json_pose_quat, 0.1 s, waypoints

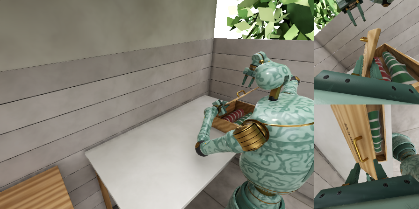R 379 -394 369, 16 18 -97, -99 4 -16, 40. L 425 -216 246, -3 -100 -1, -67 2 -74, 19. Base. Camera -126 902 827, 71 -55 -44, -64 -77 -5
{"right": {"position": [0.379, -0.394, 0.369], "rotation": [0.121, -0.691, 0.712, 0.006], "gripper": 0.040}, "left": {"position": [0.425, -0.216, 0.246], "rotation": [0.262, 0.246, -0.666, 0.654], "gripper": 0.019}, "base": [0.000, 0.000, 0.000]}

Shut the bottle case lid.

{"right": {"position": [0.399, -0.398, 0.346], "rotation": [0.049, -0.687, 0.721, 0.078]}, "left": {"position": [0.408, -0.215, 0.225], "rotation": [0.213, 0.199, -0.683, 0.670]}}
